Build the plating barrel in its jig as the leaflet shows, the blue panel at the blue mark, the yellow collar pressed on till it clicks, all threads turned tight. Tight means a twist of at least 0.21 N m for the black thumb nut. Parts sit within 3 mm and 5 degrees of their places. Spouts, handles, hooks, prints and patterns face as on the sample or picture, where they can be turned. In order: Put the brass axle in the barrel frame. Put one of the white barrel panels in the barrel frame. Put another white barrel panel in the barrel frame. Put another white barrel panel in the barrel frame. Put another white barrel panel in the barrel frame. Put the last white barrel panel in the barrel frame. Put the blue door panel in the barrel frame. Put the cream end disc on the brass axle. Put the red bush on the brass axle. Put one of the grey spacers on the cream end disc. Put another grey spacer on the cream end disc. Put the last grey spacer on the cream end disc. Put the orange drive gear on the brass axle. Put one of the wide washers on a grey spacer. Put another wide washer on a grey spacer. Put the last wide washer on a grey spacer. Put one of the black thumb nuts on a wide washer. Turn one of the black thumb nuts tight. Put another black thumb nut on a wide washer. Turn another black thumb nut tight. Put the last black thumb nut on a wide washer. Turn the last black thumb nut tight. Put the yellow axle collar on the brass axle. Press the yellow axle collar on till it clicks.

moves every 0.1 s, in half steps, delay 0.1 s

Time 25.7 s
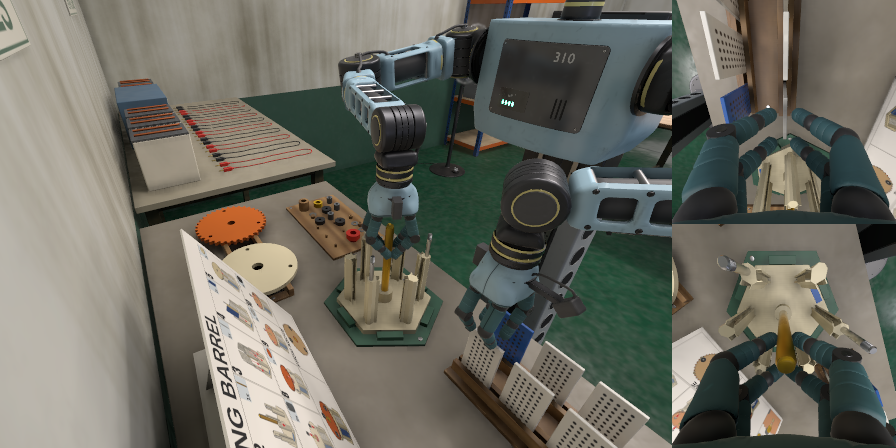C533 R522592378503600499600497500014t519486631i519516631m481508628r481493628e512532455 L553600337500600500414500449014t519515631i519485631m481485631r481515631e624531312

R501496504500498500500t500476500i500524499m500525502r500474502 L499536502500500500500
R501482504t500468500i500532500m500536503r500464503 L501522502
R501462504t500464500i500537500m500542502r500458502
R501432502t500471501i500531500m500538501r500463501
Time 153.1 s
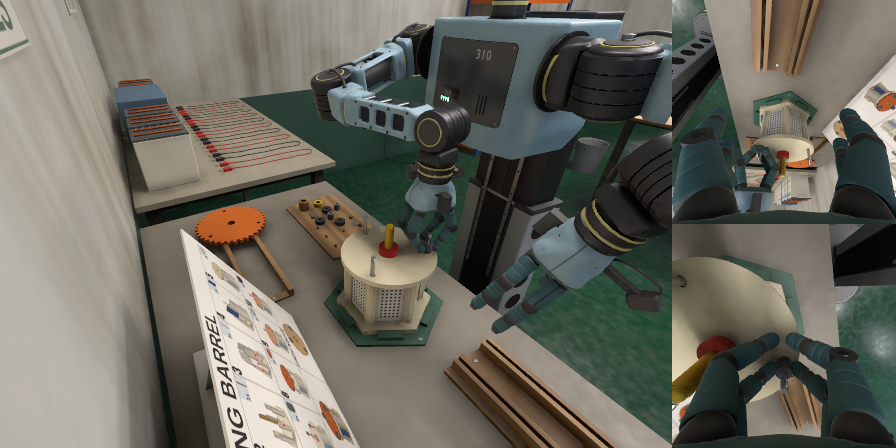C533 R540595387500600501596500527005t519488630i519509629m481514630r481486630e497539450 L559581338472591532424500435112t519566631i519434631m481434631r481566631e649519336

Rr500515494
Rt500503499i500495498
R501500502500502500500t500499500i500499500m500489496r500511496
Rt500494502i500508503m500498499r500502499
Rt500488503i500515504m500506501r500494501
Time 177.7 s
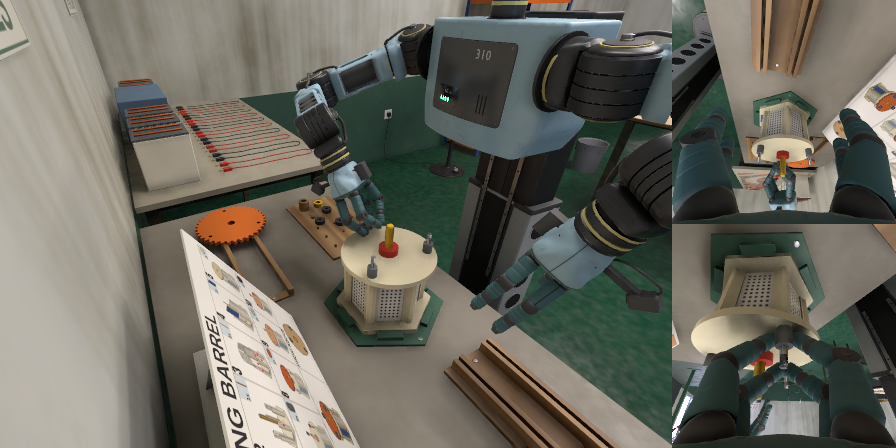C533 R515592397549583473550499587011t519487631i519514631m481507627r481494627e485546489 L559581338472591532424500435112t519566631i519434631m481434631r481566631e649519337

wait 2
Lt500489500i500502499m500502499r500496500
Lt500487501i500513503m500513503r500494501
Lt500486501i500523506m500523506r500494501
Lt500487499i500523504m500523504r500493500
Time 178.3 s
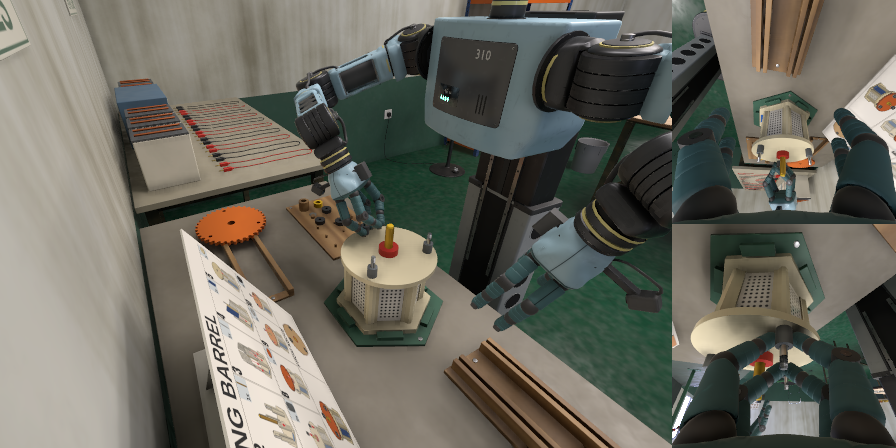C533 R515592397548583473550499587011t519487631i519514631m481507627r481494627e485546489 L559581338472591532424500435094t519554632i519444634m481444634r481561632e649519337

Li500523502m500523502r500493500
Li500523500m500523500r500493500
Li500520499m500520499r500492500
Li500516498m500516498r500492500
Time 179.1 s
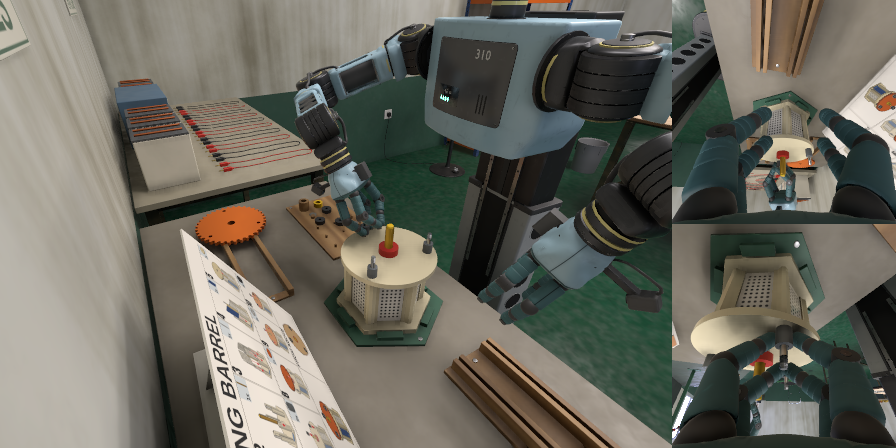C533 R515592397548583473550499587011t519487631i519514631m481507627r481494627e485546489 L559581338472591532424500435047t519544631i519482633m481482633r481545631e649519337

Lm500502499
hold
Rt500505498i500491497m500497499r500503499 L499490504
Rt500499500i500499500m500499500r500499500 L496474507501498498500
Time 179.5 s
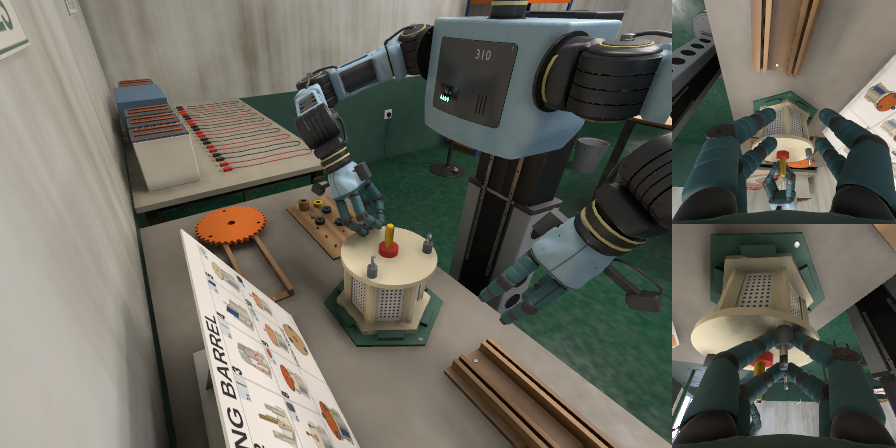C533 R515592397548583473550499587011t519486631i519514631m481507627r481494628e485546489 L559581338472591532424500435044t519544631i519484631m481485631r481544631e649519337

Rt500498500i500502500m500502500r500498500 L479460519499492496500
Rt500496500i500504500m500504500r500496500 L451456539500484494500
Rt500490500i500511500m500512502r500488502 L421464558498478491500
Rt500485500i500515500m500518503r500482503 L401480571501474490500
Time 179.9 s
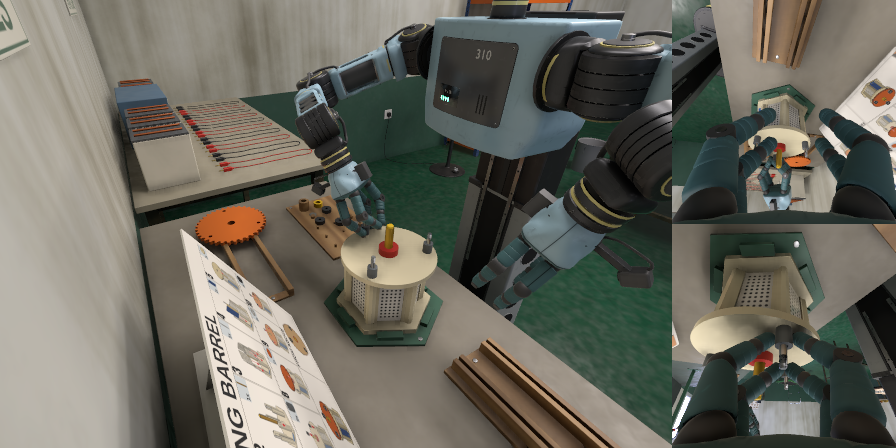C533 R515592397548583473550499587021t519481631i519518631m481511628r481490628e485546489 L553575343473592530429502430044t519544631i519484631m481485631r481544631e644519332

R499490502t500489500i500511500m500517503r500483503 L391492577501472488500
R499474502i500507500m500512502r500487502 L388502581501468488500
R499446504502502501500m500507501 L388506583501466488500
R498418506502506501500i500501500r500496500 L387506584501464488500e328520447
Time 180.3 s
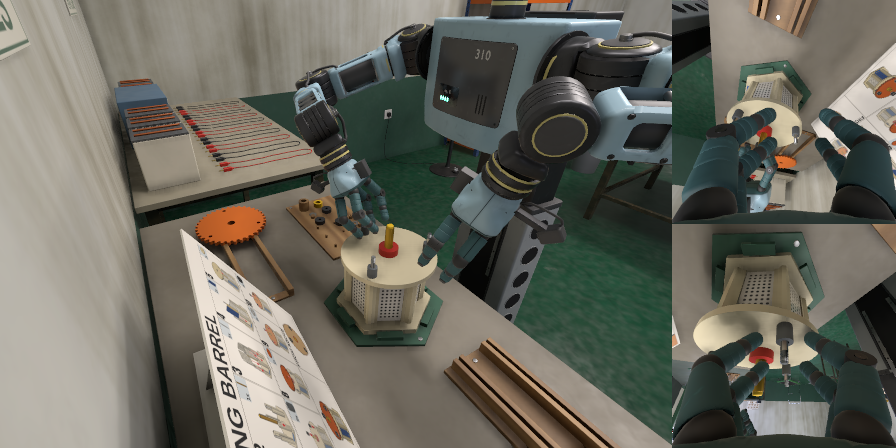C533 R515589397548583473550499586043t519470631i519529631m481527631r481473631e485545488 L535574355476594525442507419044t519544631i519484631m481485631r481544631e621521318

R477416519508524502500 L387506584504464486500e320514468
R443444537515548506500 L388506583504462486500
R412482552523570506500m500501500r500499500 L388508583506460485500
R398514560528580505500 L387510584506460485500
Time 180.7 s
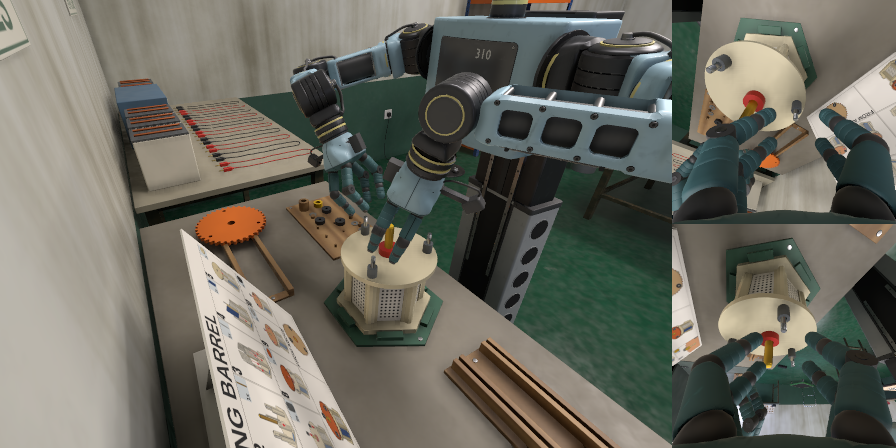C533 R507578401540587469568495573043t519470631i519530631m481529631r481471631e483538494 L516576369479595523462513409044t519544631i519484631m481485631r481544631e591524314

R393534563529584501500 L386512582508458486500
R391542563530586497500 L388516581508456486500
R391546561531590493500e506488549 L389520579510456486500
R392546559530592489500 L391526577512454487500
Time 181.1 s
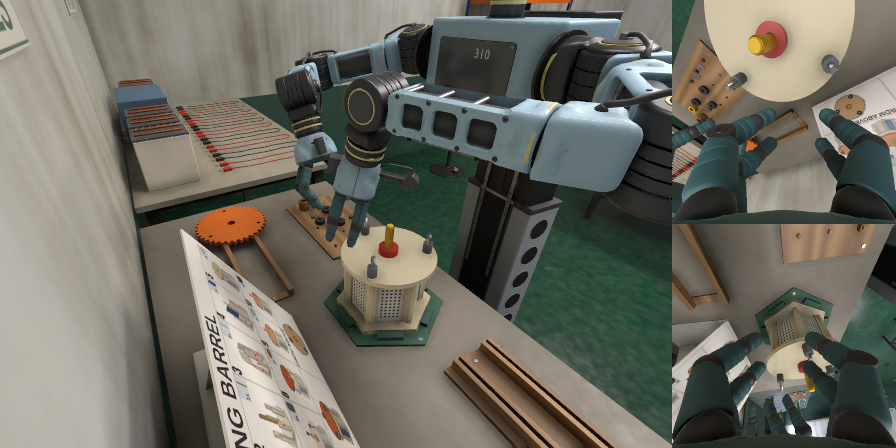C533 R489585411525592469594485530043t519470631i519530631m481529631r481471631e484536505 L497578382483596522486520403044t519544631i519484631m481485631r481544631e566526322

R394546559528592487500 L392534575512454487500
R394546559527592484500 L394542574514452487500
R394548559524592479500 L397552572515452489500
R392548559520590478500 L402564568515454491500
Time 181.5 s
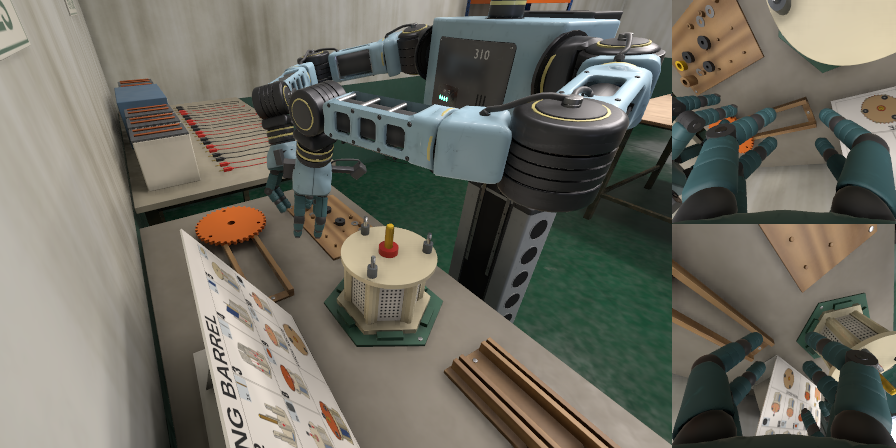C533 R471593421518594472594475476043t519470631i519530631m481529631r481471631e485536509 L479584395486596525514527405044t519544631i519484631m481485631r481544631e549530335

R392550559517586475500 L410578561515456491500
R394552557514582477500 L422594552514458493500
R404562554510574478500 L438606540514462495500
R418570545507566481500 L458614526511468499500
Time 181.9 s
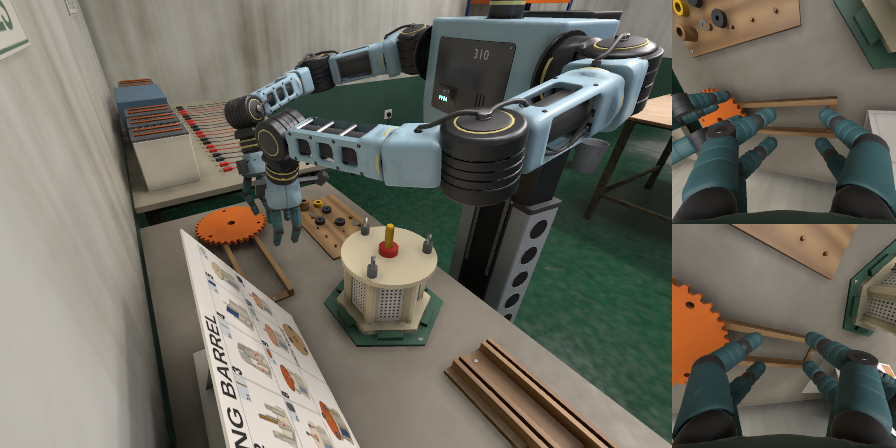C533 R453602431519594471567467434043t519470631i519530631m481529631r481471631e486538509 L465598405485594530538533414044t519544631i519484631m481485631r481544631e540537350

R442572533504550485500 L476604514508478500500
R468564519502530492500 L491586504504486501500
R488546507501514496500 L499556498
R500524500 L502530494
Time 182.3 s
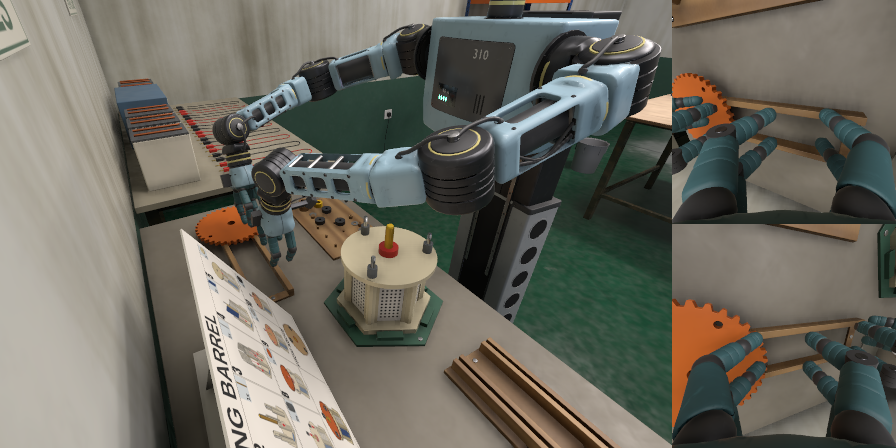C533 R445613436519593469548464420043t519470631i519530631m481529631r481471631e486542507 L462613407482593531546536419044t519544631i519484631m481485631r481544631e539545356

hold
hold
hold
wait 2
R502498499
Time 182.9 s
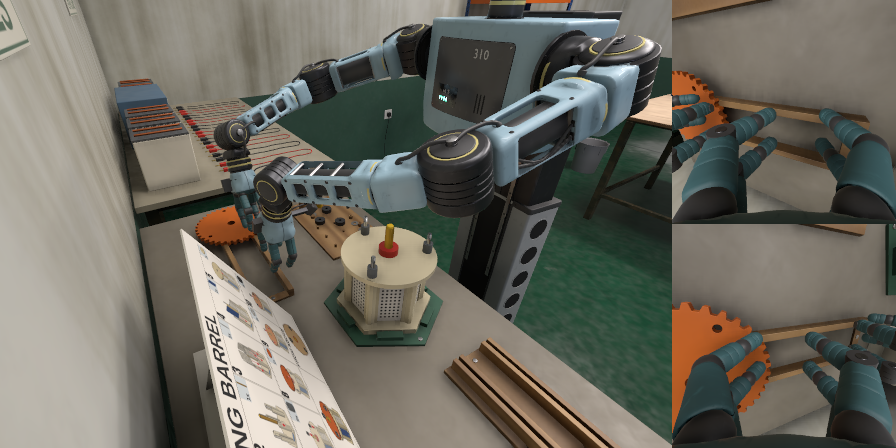C533 R445614436519593469547464420043t519470631i519530631m481529631r481471631e486543506 L462615407482593531547536419044t519544631i519484631m481485631r481544631e539545357

R503498497 L505498495
R503498495
hold
hold
hold
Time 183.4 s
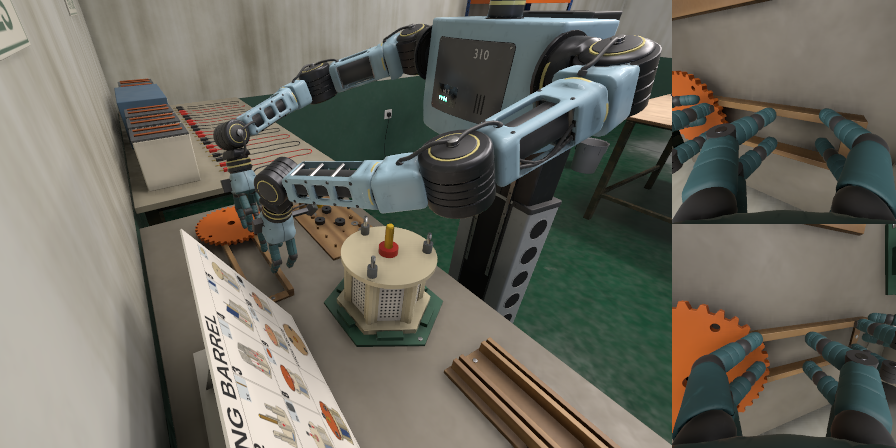C533 R445614435519593469547464420043t519470631i519530631m481529631r481471631e486543506 L462615407482593531547536419044t519544631i519484631m481485631r481544631e539545356

hold
B502494500
B506483500
B511469501
B515457501
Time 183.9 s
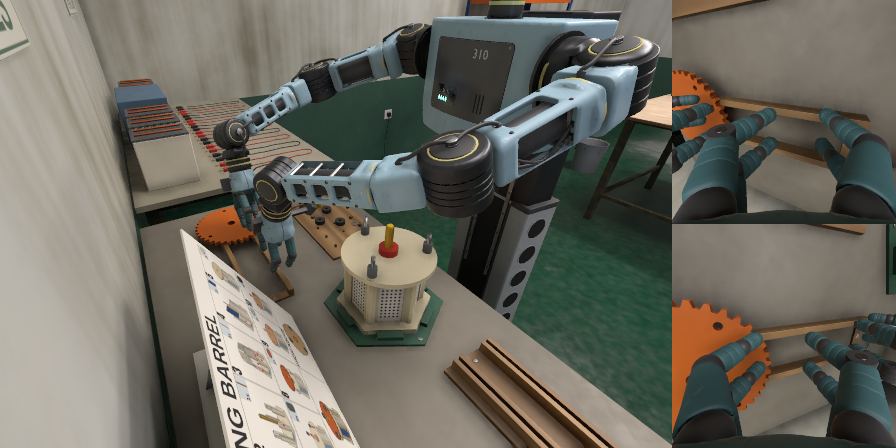C533 R443614437518593469548464420043t519470631i519530631m481529631r481471631e481543510 L460614409481593532546537419044t519544631i519484631m481485631r481544631e535545361

R496502509 B518449501
L498500506500500500500 B520445501
B520446502
B518451502
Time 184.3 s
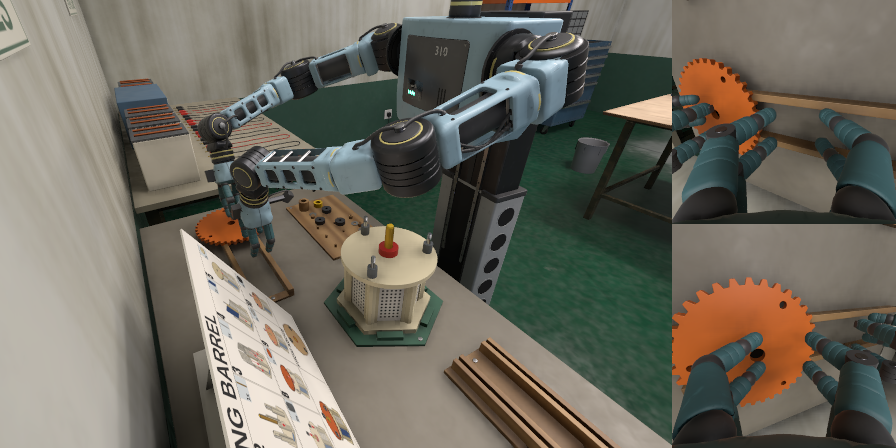C533 R426614454519593469548464420043t519470631i519530631m481529631r481471631e465543527 L443615426482593531547536419044t519544631i519484631m481485631r481544631e519545378

B514460501
B509472500
B505487500
hold
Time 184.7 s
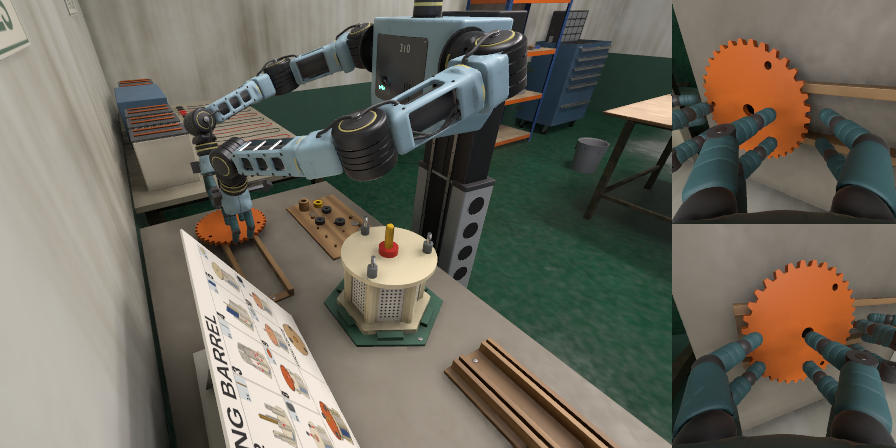C533 R415615466519593469548463420043t519470631i519530631m481529631r481471631e456543536 L432615437482593531547536420044t519544631i519484631m481485631r481544631e510545386

hold
hold
hold
hold
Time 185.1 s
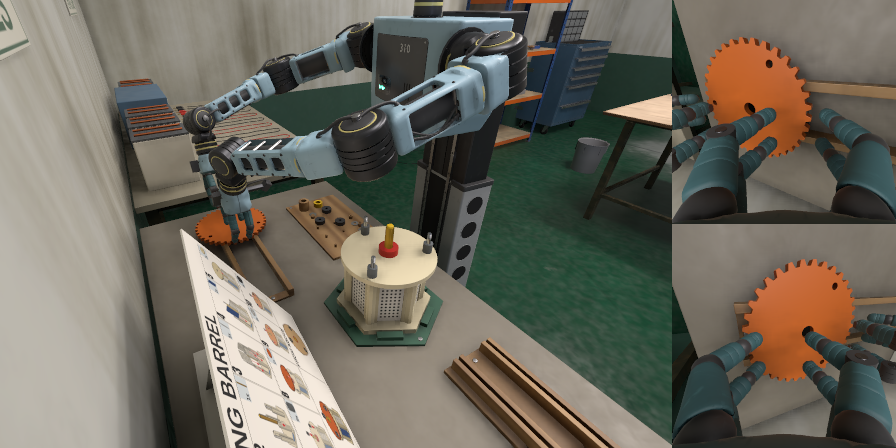C533 R416614464519593469548464420043t519470631i519530631m481529631r481471631e456543536 L433615436481593532547537420044t519544631i519484631m481485631r481544631e510545386

hold
hold
hold
hold
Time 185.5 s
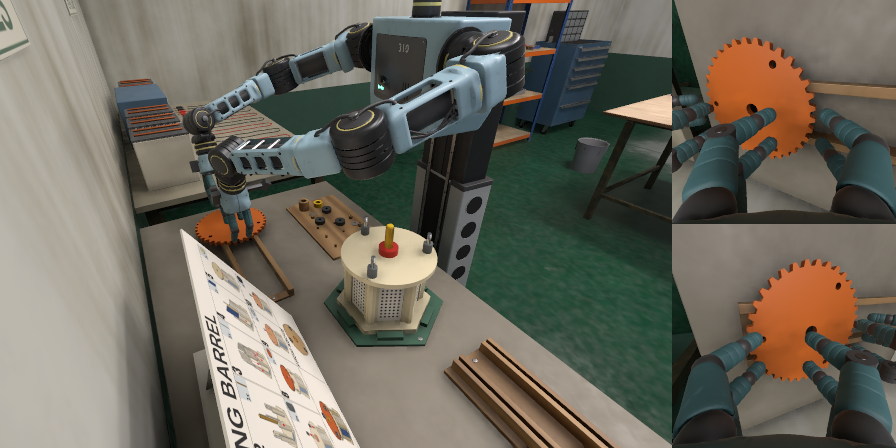C533 R415614465519593469548464420043t519470631i519530631m481529631r481471631e456543536 L432615437481593531547536420044t519544631i519484631m481485631r481544631e510545387

hold
hold
Rt500485500i500487500m500487500r500485500
Ri500486500m500486500
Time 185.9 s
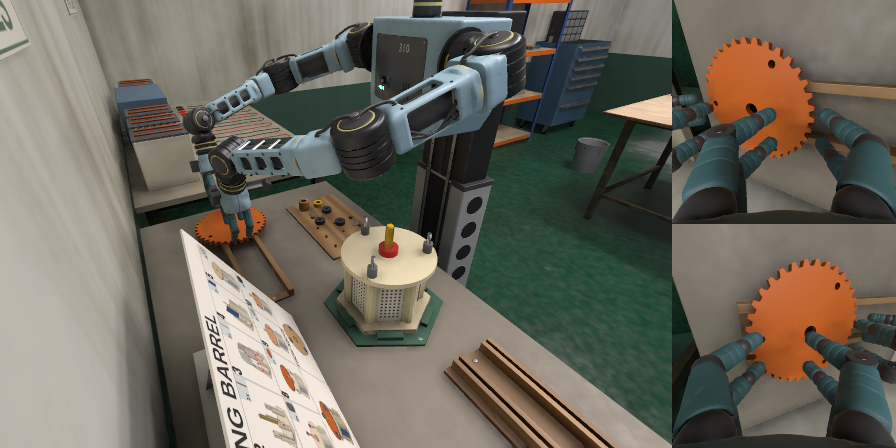C533 R415614465519593469548464420043t519470631i519529631m481529631r481470631e456543536 L432615437481593531547536420044t519544631i519484631m481485631r481544631e510545387

Rt500488500
hold
hold
hold
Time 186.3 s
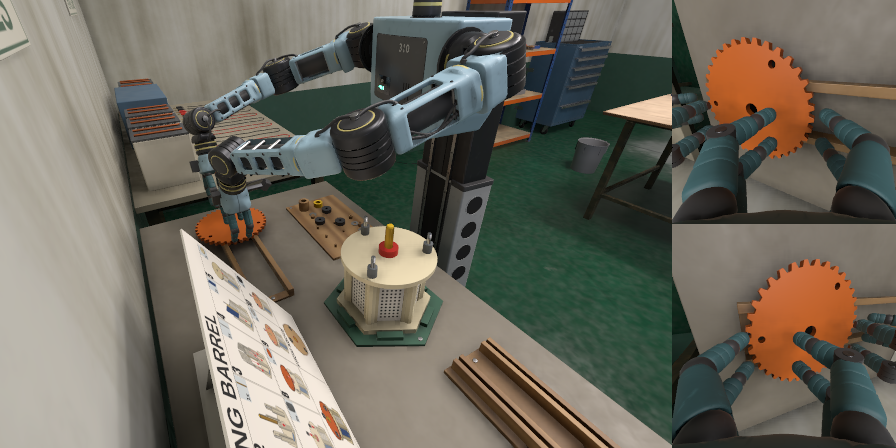C533 R415614465519593469548464420044t519456631i519516631m481516631r481456631e456543536 L432615436481593531547536420044t519544631i519484631m481485631r481544631e510545387

Ri500499500
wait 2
R503508505500502500500 L501508502
R504520509 L501520504
R503532511 L503532505
R502538507 L503536505
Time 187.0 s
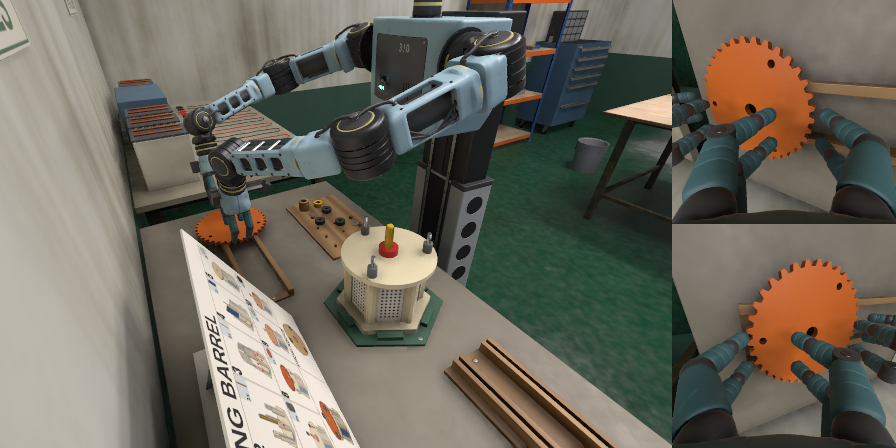C533 R415616466519593469547464420043t519456631i519515631m481515631r481456631e456544536 L432617437481593531547536420044t519544631i519484631m481485631r481544631e510547388

R504536501 L501532504
R505530495 L498524506
R509518490 L497514512
R512508487 L496506514
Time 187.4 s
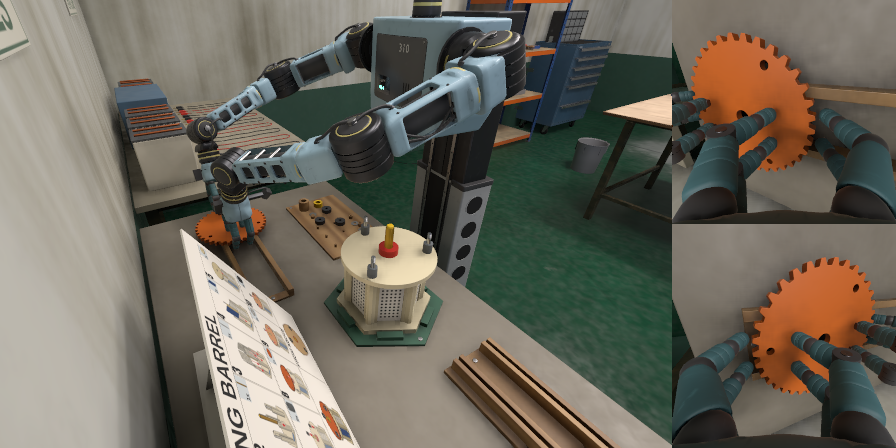C533 R415622466519593469547463420043t519456631i519515631m481515631r481456631e457546534 L432622438482593531547536420044t519544631i519484631m481485631r481544631e509549391

R513502483 L494500515
R513498483 L494498515
R510498486 L495498511i500501500r500498501
R509498490t500504500r500505500 L497498510t500495501r500495501
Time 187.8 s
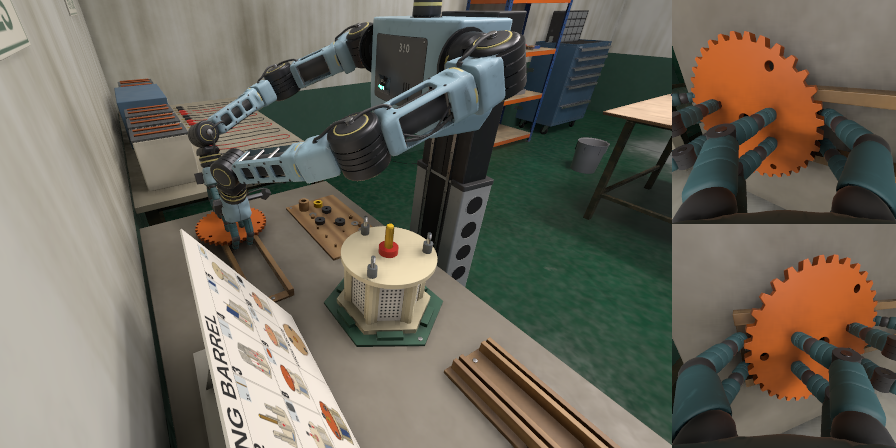C533 R417623464519593469547464420047t519452631i519515631m481515631r481452631e457547534 L430623440482593531547536420047t519547631i519485631m481485631r481548631e508549394

Rt500509500r500510501 Lt500491501r500490501
Rt500513500r500514501 Lt500487502r500486501
Rt500517500r500519501 Lt500484501r500482500
Rt500519500r500522500
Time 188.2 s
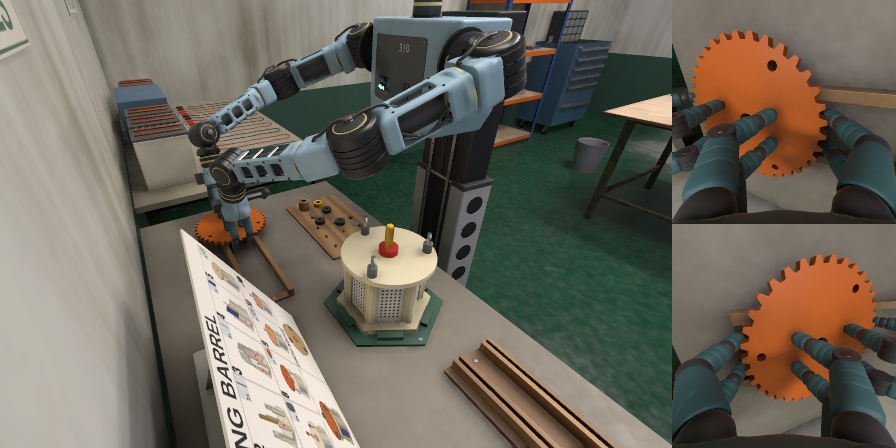C533 R417623464518593470547464419047t519453631i519516631m481516631r481452631e457547534 L430623440482593531547536419046t519547631i519484631m481485631r481547631e508549395

R508490492 L500492506
R509478490t500503501i500497499m500498500r500504500 L500480508t500497499m500501500r500496500
R514464485498500499500t500503500i500495498m500496499r500504499 L505466505t500495499i500503499m500502500r500495500
R521454481i500494498m500495499 L514454502t500493498i500503499r500493499
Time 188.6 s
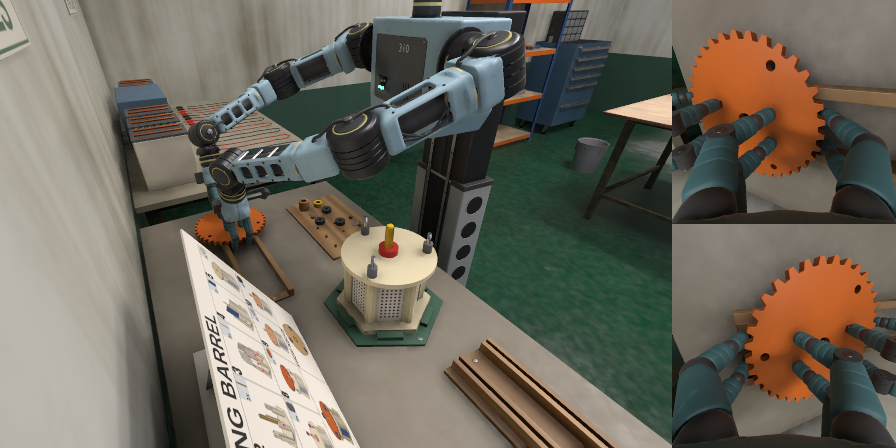C533 R416622464518593469547464419046t519454631i519516631m481516631r481454631e456546535 L430621440482593531547536419047t519547631i519484631m481484631r481548631e508548393

R534446474t500507500i500498500m500497499r500509499 L527448491t500489499m500502500r500488500
R546442464t500511500i500501501m500500499r500513500 L540444479t500486499r500485499
R559442455t499514500i500504502m500502500r500517500 L554442468t500483500m500501499r500482499
R567440449t500505500i500504501r500506501 L561442462
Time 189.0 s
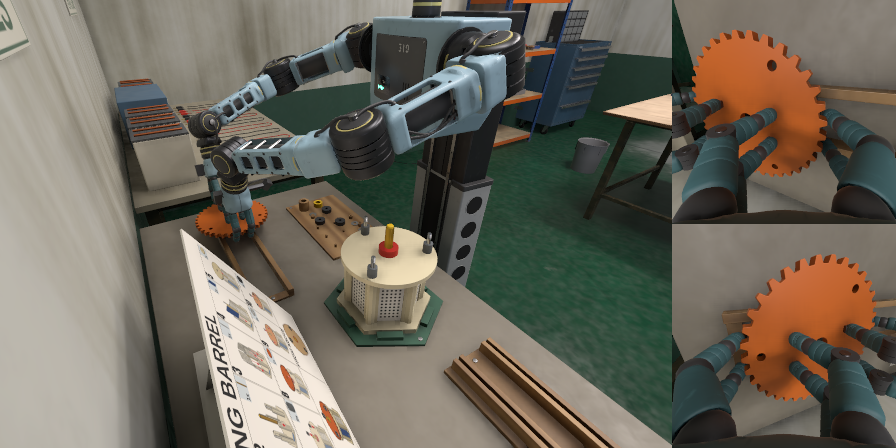C533 R421614461518593469547464419045t519452631i519513630m481513630r481451630e456543537 L434613437481593531547536420046t519547630i519485631m481485631r481547630e512544382

R572440446t500508501i500505502r500509502 L566442461
R576440445t500511501i500507502m500502501r500512502 L568442462
R576440445t500517501r500518502 L568442462t500500502i500503500m500503500r500499502
R576440445t500522500m500501501r500520501 L568442460i500504500m500504500
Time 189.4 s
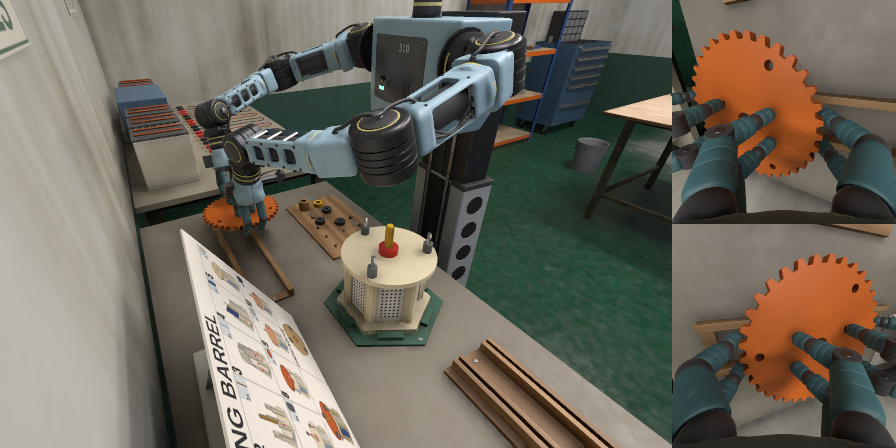C533 R433604453518593469547465419051t519452631i519519632m481516631r481451631e455540538 L446603428481593531547537420045t519545630i519484631m481484631r481545630e520540369

R577440443t500525498i500499499 L568442462t499500503i500504500m500504500r500499503
R576440445 L568442460t499492502m500501500r500491503
R576442445t500495500i500494499m500497499 L568442462t499485502i500499500m500498500r500484502
R576442445t500489500i500490498m500494498 L568440462502500501500i500496500
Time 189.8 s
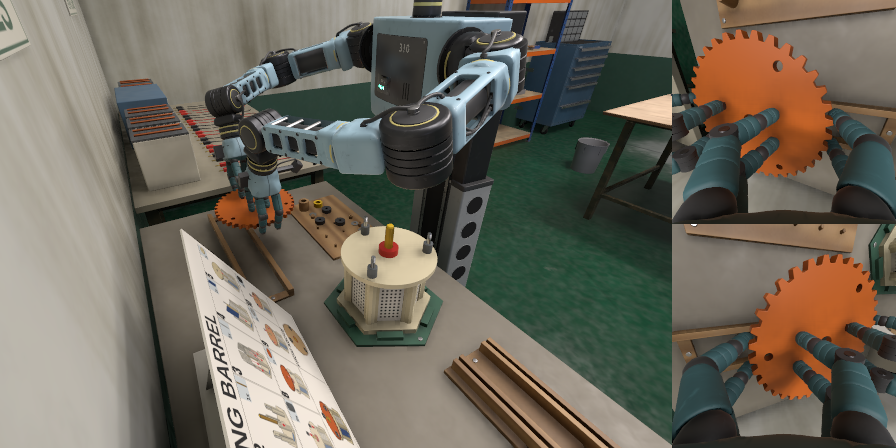C533 R442595445518594469547465419042t519461631i519519632m481518632r481460632e454538535 L456595422481593531547536420050t518554631i519488631m481487631r481555632e530536359

R576442445499498498500t500486499i500488497m500492497 L568440462
R576442445t500491499i500496499m500493497 L568440460i500498500
R576444447t500499499i500501500m500496498 L569444458
R578446448t500506500i500505501m500502501 L569446458r501489501
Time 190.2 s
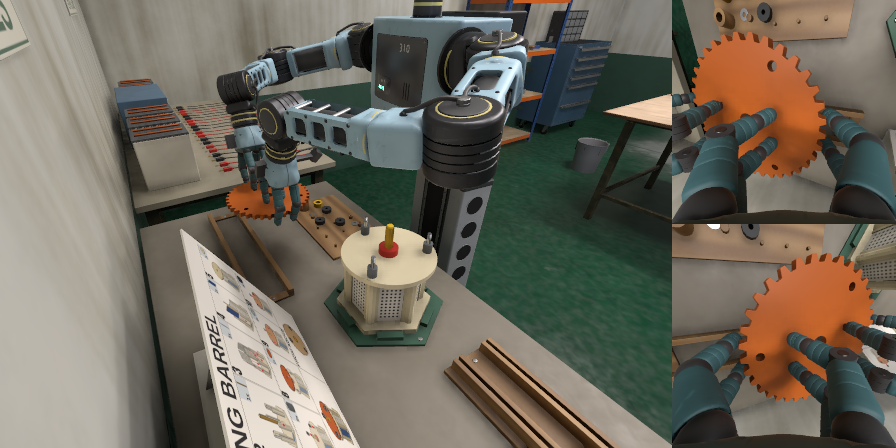C533 R455585436518593470547464419048t519446630i519511630m481510629r481450631e452535529 L469585413481593531548536420046t518547633i519484631m481485631r481547632e542532351

R578450446t500508501m500505502 L571450456r501488501
R580456444t500511501e495480441 L572456454500500500500r501488501
R580462444t500516501 L574462455r501488501
R580468444t500520501m500502501 L571468456
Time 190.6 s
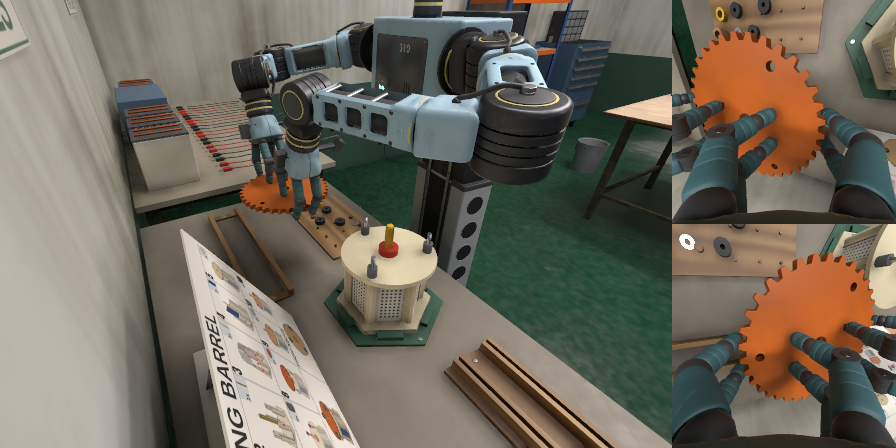C533 R465579429518594470547465419047t519451631i519514631m481514630r481452632e451532520 L479578405481593531548536420046t518547633i519484631m481485631r481547633e556528346

R580476446t500523500i500501501m500502501 L571474458502500501500
R580480446t500523499 L570480460
R580486446496498499500t499523498i500498500 L570486462
R580492446 L570490462
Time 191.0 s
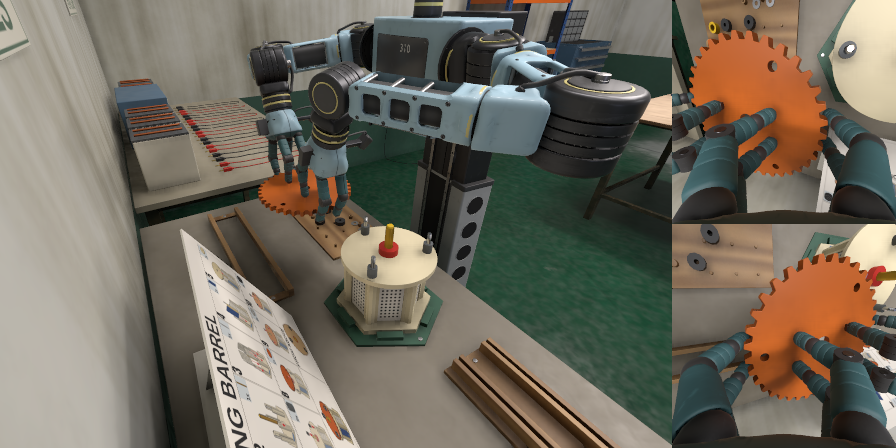C533 R477575421518594470548465419045t519457632i519518632m481517632r481457632e452530511 L491575397481593530548536420048t518549632i519484631m481485631r481549633e572525345

R578496446498498499500 L567494464
R576498447498498499500e537570423 L563496465502500501500
R573500451e555614421 L560496468
R573500451e573632418 L562498467
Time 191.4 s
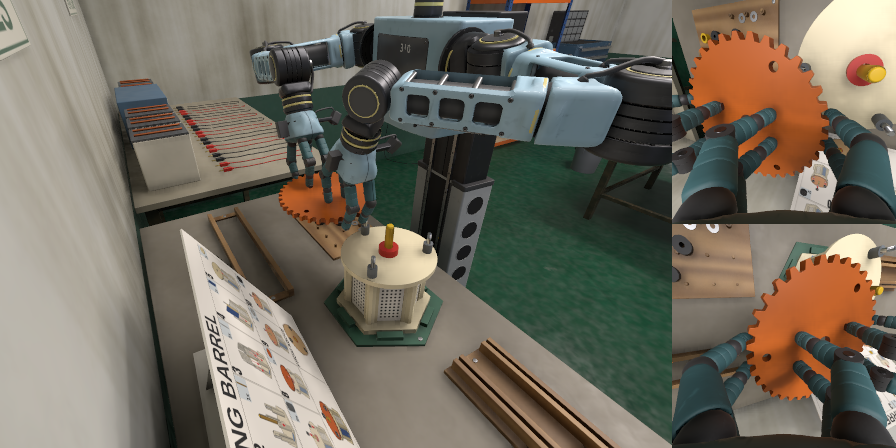C533 R488574412519594470549465420044t518459631i519519632m481518632r481458632e456538499 L503574389481593530548536420050t518550632i519484631m481485631r481551633e587522348

R573500449e581606418 L565498465
R578500446e585580419 L567498464502500501500
R580500444e584558423 L570498462
R580500446e581542428 L570498462i500501501e575488544
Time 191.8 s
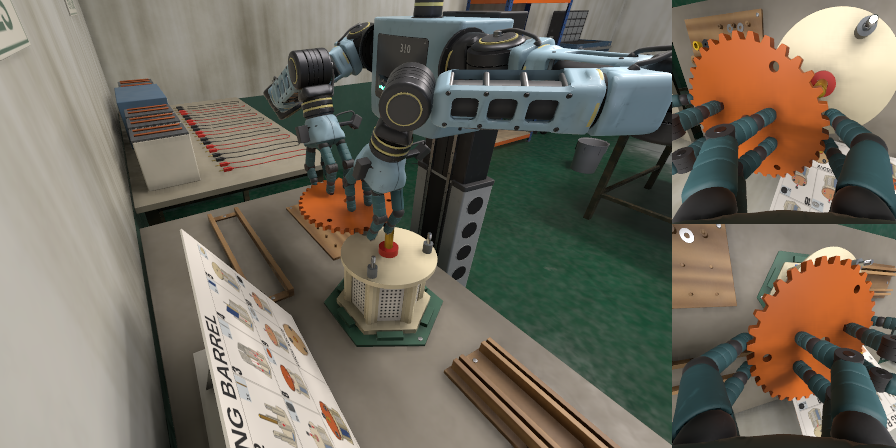C533 R499574405519593470549464420044t518459631i519519632m481518632r481458632e469553487 L513574381481593531549536420050t518551632i519484631m481485631r481551633e601519354

R578502446e577528433 L567498464e569492547
R573502451e571518442 L562500468
R565504457e560510451 L555502473i500501500
R550508467e544506466 L541506484
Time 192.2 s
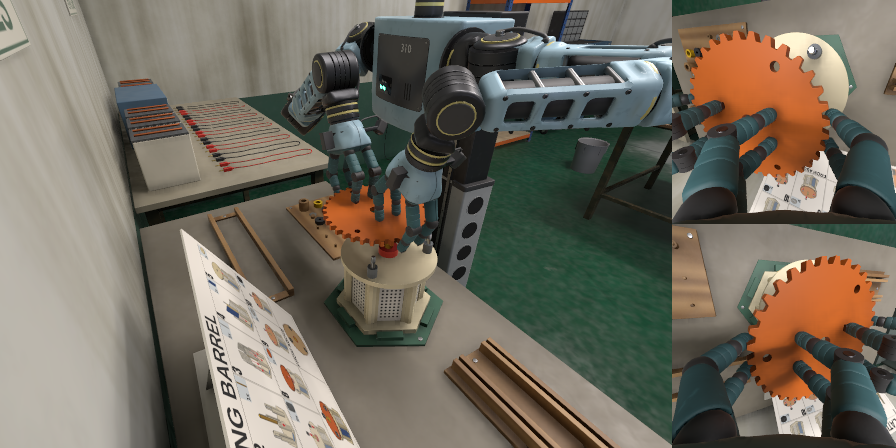C533 R510575397519594470549465421044t518459631i519519632m481518632r481458632e480557478 L525575373480593531548536421050t518551632i519485632m481485631r481551633e613517361

R535510476 L527510492
R520508485
R513504491 Li500500499
hold
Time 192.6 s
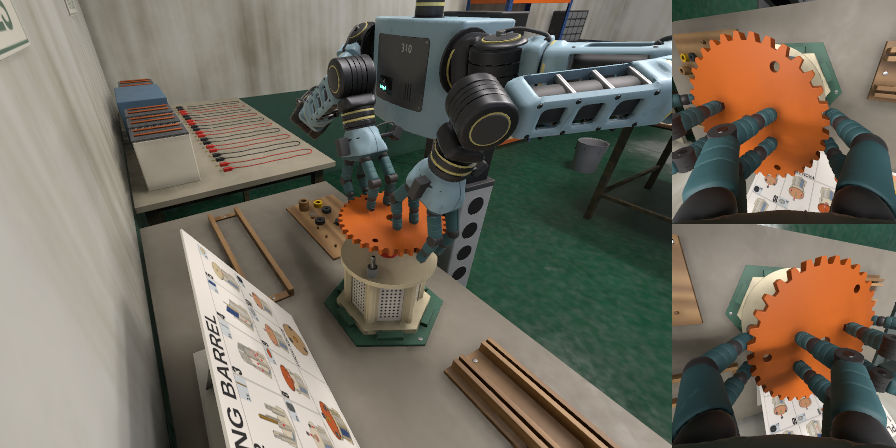C533 R515576393519593470549464421043t518459631i519519632m481518632r481458632e483558476 L530576370481593531549536421050t518551632i519485631m481485631r481551633e615517364

Li500499499
hold
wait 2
R503506503495500497500 L495498519498500499500
R502512509491500496500 L493500527495500497500
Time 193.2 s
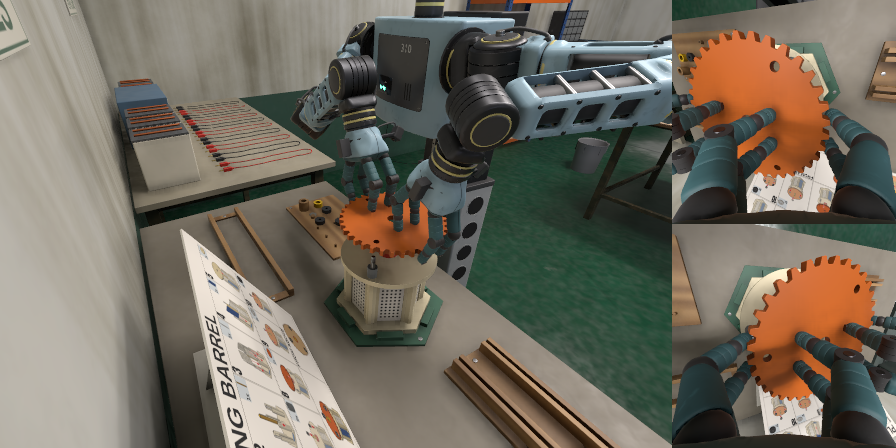C533 R515576393519593470549464421043t518459631i519519632m481518632r481458632e483558476 L530576370481593530549536420051t518551632i519484630m481485631r481551633e615517364

R501516511491500496500 L492506529493500496500
R502518507493502496500 L492510525
R506520502 L495516519
R507520498t501493500i500493498m500496499 L496518514i500501501
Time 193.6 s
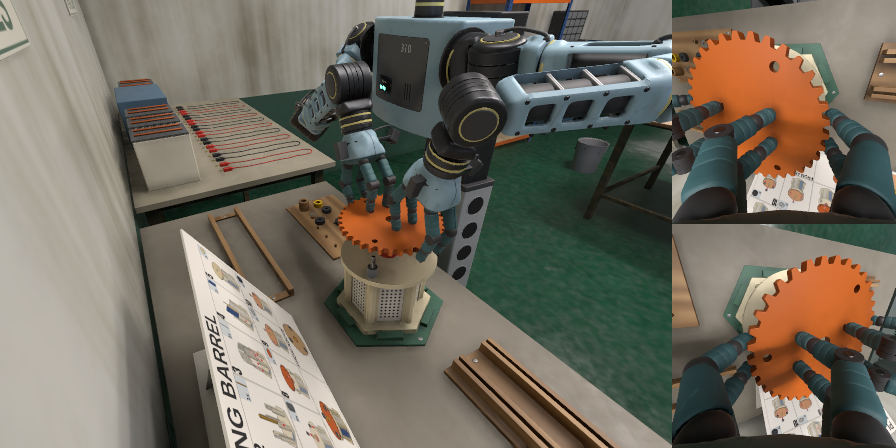C533 R514579395521592466548460422043t518460631i519519632m481518632r481458632e482562480 L529578372483595526550531419051t518551632i519484630m481485631r481551633e614516363

R507514496498500499500t502489499i500490497m500493498
Rt502488499i500488496m500492497
Rt502494498i500490496m500494497
R506500500t501502499i500495498m500498498
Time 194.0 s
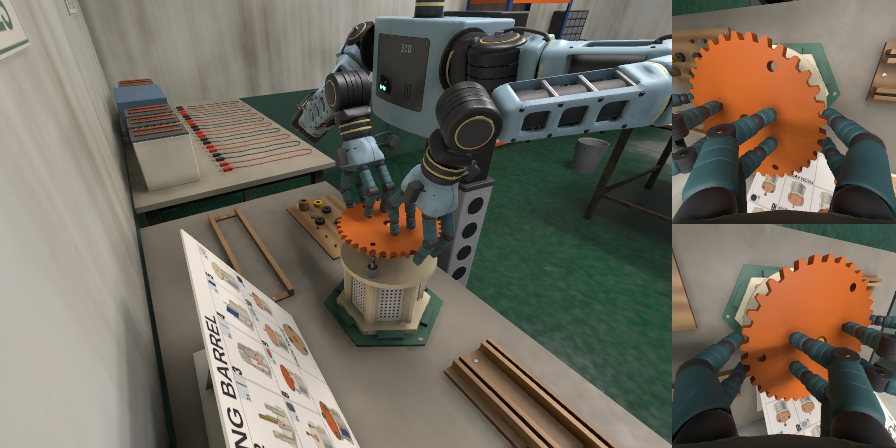C533 R515581395521591466548460422046t520448630i519510629m481512630r481451632e482562480 L529580372483595527550532419046t518547633i519485631m481485631r481547633e614516362

Rt499507500i500503500m500502500
hold
Rt498509502i500510504m500505502
Rt497514502i500514505
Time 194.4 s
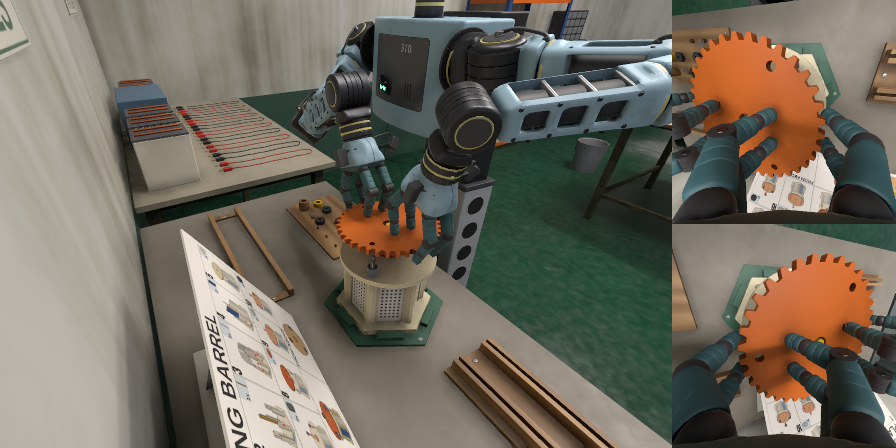C533 R515581395521592466548460422044t519450630i519510628m481512629r481451632e482562481 L529580372483595526550531419046t518547633i519485631m481485631r481547633e614516362

Rt497519502i500515504
Rt498522501i500514503m500502501
R508498494500500500500t499523500i500503501m500501501 L500502508503500503500
R511500488504500501500t501522499i500494499m500500502 L501508504507500504500i500499500
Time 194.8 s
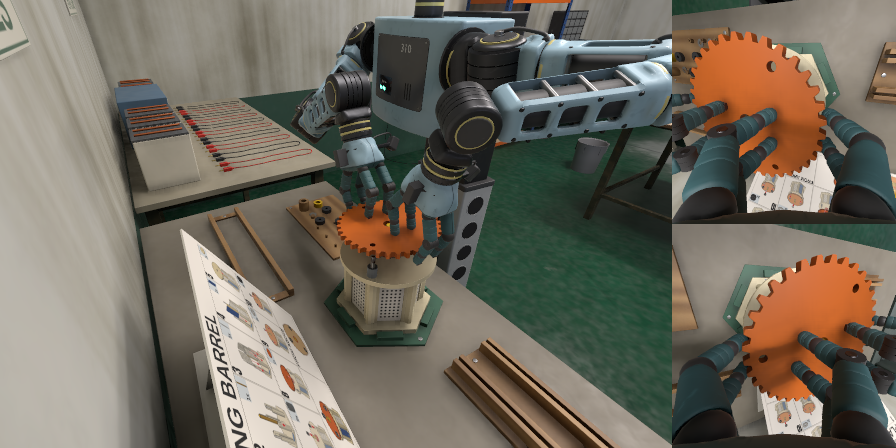C533 R514582395521592466548460422053t517456632i519526633m481517631r481456632e482562481 L529580372483595526550531419047t518548633i519485631m481485631r481549633e614516363

R512504487 L501514502i500498500
R512510487 L501518504i500497500
R509516490500500500500 L498518508503500503500i500496500
R508518494 L497520512i500496501
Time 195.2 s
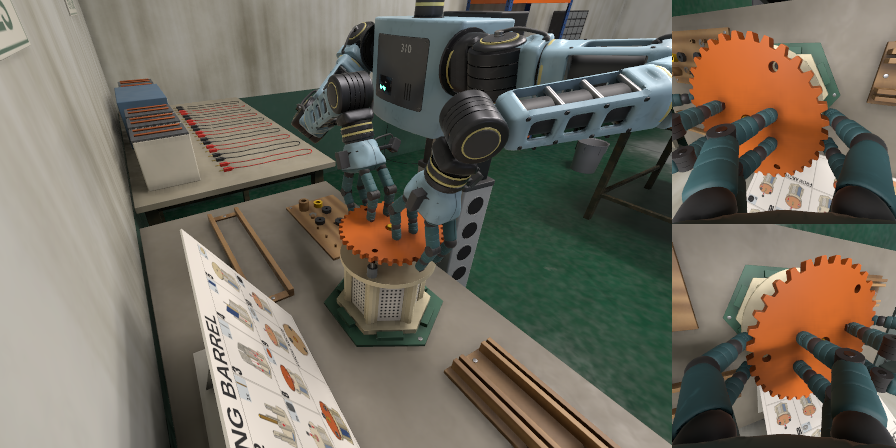C533 R515583394520593468548462421045t518459632i519520632m481518633r481458632e483562479 L530582370482594529549534420049t518550632i519485630m481485631r481550633e614516363

R507516496t500496498i500494498m500496497 L496516514
Rt501493498i500496499m500493496 L496510514502500501500i500502500
Rt501491496i500495498m500492495 L497510512m500500501
Ri500494499m500491495 Li500506500
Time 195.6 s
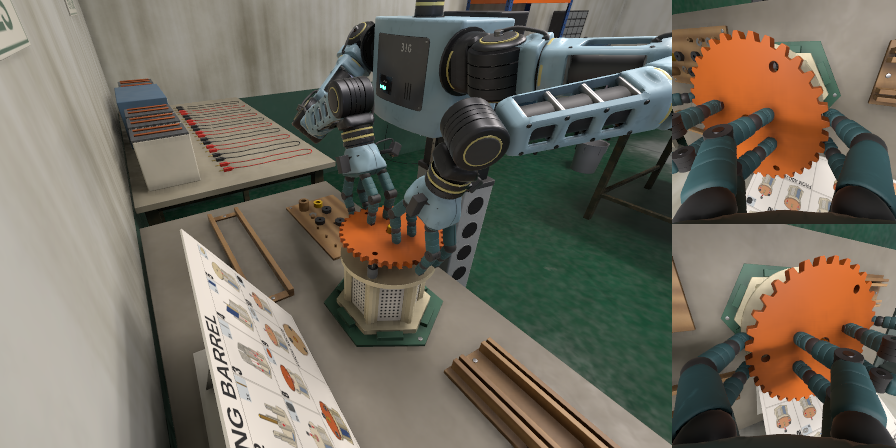C533 R515584394520592467548461421047t519453630i519516631m481516631r481455632e483562479 L530583370481594529549534420051t518549632i519482631m481484631r481550633e614516363

Rt500500499i500494500m500492497 Li500508500m500501502
Rt499504502m500496501 Li500511499m500502502
Li500514498m500503502
R502502499t500504502i500500501m500508504 L497504512
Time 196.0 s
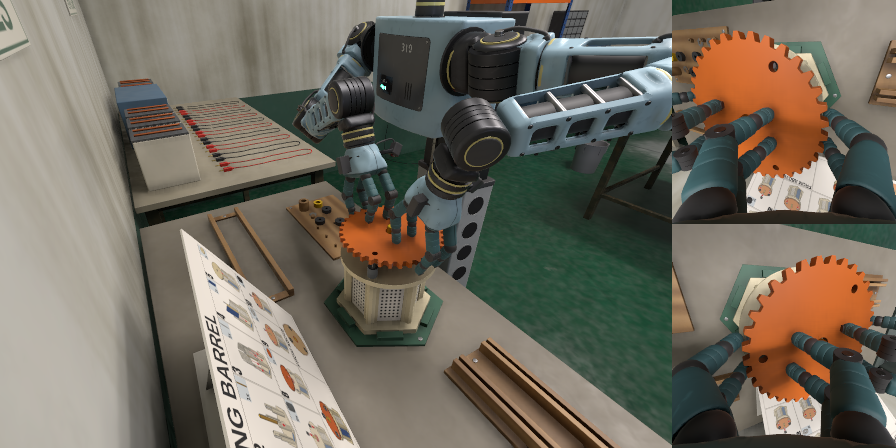C533 R516584393521592467548461421047t519452630i519515631m481509628r481454632e483562479 L530583370481594530549535420051t518549632i519482632m481484632r481549633e614516363

R502494499t500506502m500512505 L497496512
R502488499t500509502m500515505 L497490512
R505482497t500511502i500500499m500515504 L497484512
R507480498t500513501m500502501 Li500496497m500498497
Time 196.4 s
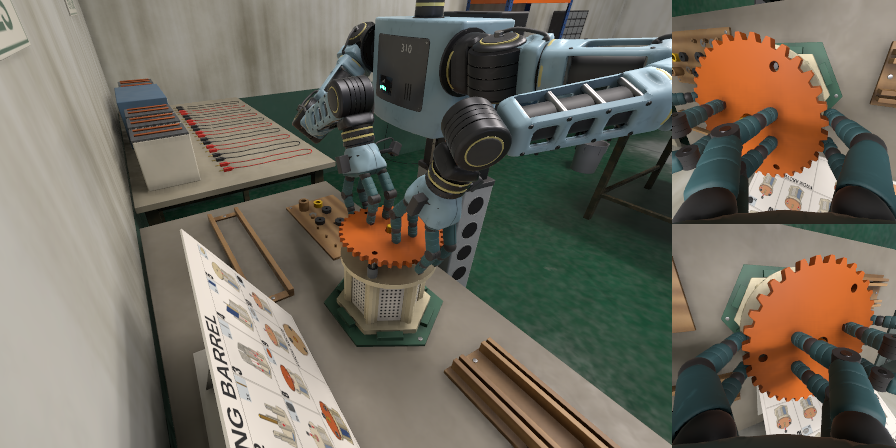C533 R515584394521593468548462421046t519453632i519515631m481520633r481454632e483562479 L529582370481593530549536421046t518550632i519488632m481485633r481550633e614516363

Rt499515500m500495499 L499490512i500491498m500494498
Li500491498m500491498
Li500495500m500494498
R505498497m500493498 Li500501501m500502500
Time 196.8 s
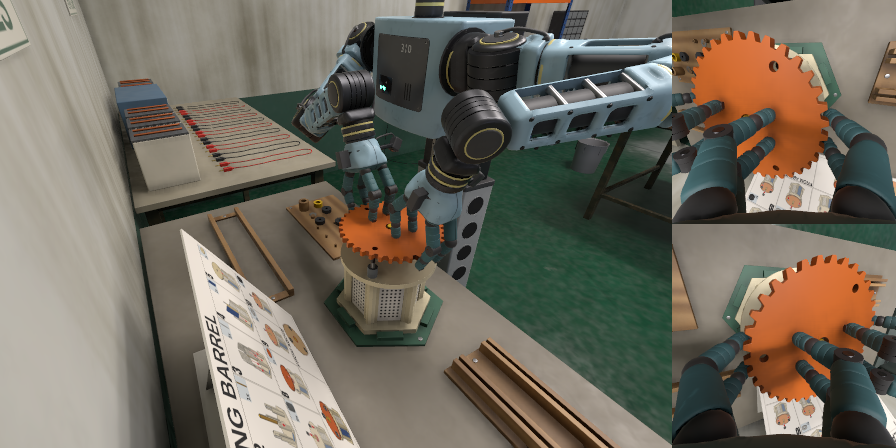C533 R515581394520593469548463421044t518456632i519516631m481520633r481455632e483561478 L530581371482594529549535420052t518549632i519481630m481479631r481550633e614516363

Ri500498501m500489496 Li500504501m500505500
Ri500497501m500486494
Ri500496501m500485494
Ri500495501m500487495
